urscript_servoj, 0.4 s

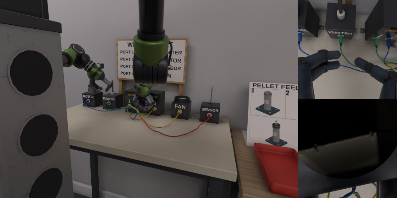R joints -18 16 77 32 -73 109, 569 -11 33, 9 -6 -99, -13 -99 5, 5, tips 0 -11 127, 12 12 130, -12 11 130. L joints 10 -7 114 46 -86 73, 519 200 126, 52 -3 -86, -3 -100 2, 26, tips 0 22 130, 12 -21 131, -12 -21 130. Torso joints 691. Base. Camera -303 -366 312, 91 34 -22, 35 -93 2
servoj([-0.3226, 0.2772, 1.3373, 0.5634, -1.2703, 1.9086]) # right
rq_move(245) # right
set_thumb([0.000, -0.011, 0.127]) # right
set_index([0.012, 0.012, 0.130]) # right
set_middle([-0.012, 0.011, 0.130]) # right
servoj([0.1692, -0.1288, 1.9880, 0.8038, -1.5012, 1.2712]) # left
rq_move(202) # left
set_thumb([0.000, 0.022, 0.130]) # left
set_index([0.012, -0.021, 0.131]) # left
set_middle([-0.012, -0.021, 0.130]) # left
set_torso([0.691])
set_base([0.000, 0.000, 0.0000])

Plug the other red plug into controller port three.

servoj([-0.3081, 0.3408, 1.2460, 0.5734, -1.2563, 1.8819]) # right
rq_move(255) # right
set_thumb([0.000, 0.007, 0.114]) # right
set_index([0.012, -0.004, 0.121]) # right
set_middle([-0.012, -0.005, 0.120]) # right
servoj([0.1680, -0.1216, 1.9778, 0.8031, -1.5003, 1.2718]) # left
set_base([0.000, 0.000, -0.0001])
